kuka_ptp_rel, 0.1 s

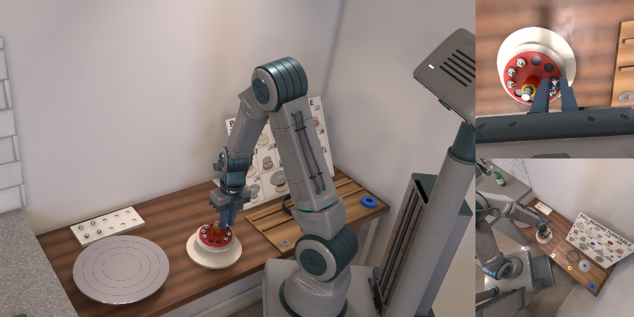R joints 36 25 -20 133 20 24 -18, 274 -295 90, 0 -1 -100, -82 -57 0, 15. Torso joints 536. Base. Camera 326 865 1060, -4 -84 -54, -99 -2 10

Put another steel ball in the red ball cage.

PTP_REL {A1 0.43, A2 0.41, A3 0.46, A4 0.15, A5 0.35, A6 -0.60, A7 -0.36}
GRIP(12.9)
